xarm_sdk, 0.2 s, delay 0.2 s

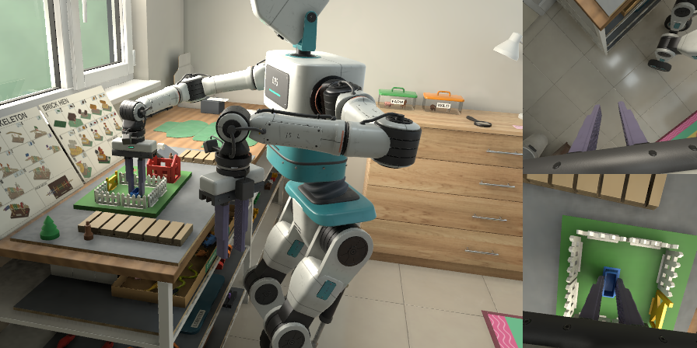R 534 -172 43, -1 0 -100, 90 -43 -1, 23. L 380 461 159, 0 0 -100, -88 -47 1, 34. Base. Camera 598 1315 641, -29 -90 -34, -96 29 5
right.set_servo_cartesian([533.8, -172.1, 43.2, -179.6, 0.3, 64.7])
right.set_gripper_position(151)
left.set_servo_cartesian([380.3, 460.5, 159.1, 179.7, -0.1, -62.0])
left.set_gripper_position(227)
base.move(0.0, 0.0, 0.0)

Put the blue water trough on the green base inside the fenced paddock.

right.set_servo_cartesian([533.5, -172.3, 39.2, -179.8, 0.1, 64.7])
right.set_gripper_position(2)
left.set_servo_cartesian([380.0, 460.1, 159.6, 179.7, -0.1, -62.0])
base.move(0.0, -0.1, 0.0)
